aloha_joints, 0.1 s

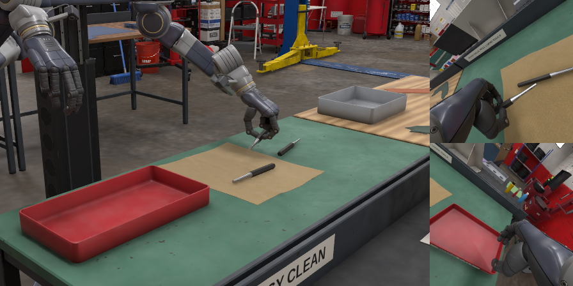R joints 69 74 -49 104 65 -98 19, 474 -353 244, 0 0 -100, 100 0 0, 40, tips 15 19 124, 23 74 125, 6 74 125, -10 40 66, -21 39 59. L joints 45 53 -75 101 21 -91 58, 535 207 57, 0 0 -100, -94 -34 0, 3, tips 18 -32 107, 18 -56 109, 7 -45 63, -10 -42 56, -22 -42 51. Torso joints 542. Base. Camera 1428 -901 520, -66 68 -32, 72 70 1
[0.789, 0.925, -1.304, 1.763, 0.375, -1.584, 1.021, 0.03, 0.018, -0.032, 0.107, 0.018, -0.056, 0.109, 0.007, -0.045, 0.063, -0.010, -0.042, 0.056, -0.022, -0.042, 0.051, 1.196, 1.287, -0.854, 1.815, 1.141, -1.715, 0.327, 0.41, 0.015, 0.019, 0.124, 0.023, 0.074, 0.125, 0.006, 0.074, 0.125, -0.010, 0.040, 0.066, -0.021, 0.039, 0.059, 0.542, 0.000, 0.000, 0.000]

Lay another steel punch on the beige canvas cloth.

[0.683, 0.963, -1.285, 1.691, 0.439, -1.505, 0.947, 0.00, 0.017, -0.036, 0.104, 0.020, -0.047, 0.104, 0.007, -0.045, 0.062, -0.010, -0.042, 0.057, -0.022, -0.042, 0.050, 1.196, 1.289, -0.853, 1.814, 1.143, -1.716, 0.327, 0.42, 0.015, 0.019, 0.124, 0.023, 0.074, 0.125, 0.006, 0.075, 0.125, -0.010, 0.040, 0.066, -0.021, 0.039, 0.059, 0.542, 0.000, 0.000, 0.000]
